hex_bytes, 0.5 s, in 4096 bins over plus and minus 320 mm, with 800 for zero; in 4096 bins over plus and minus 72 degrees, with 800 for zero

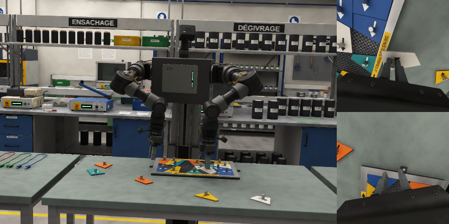R -71 514 1923, -11 99 -7, -33 3 94, 28. L 213 510 1766, 0 100 0, 9 0 -100, 13. Base. Camera 581, 0 14 99, 100 -4 0

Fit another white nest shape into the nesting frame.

A167ED84482187F77EBDD6B96D0802804806C66FF1800800800
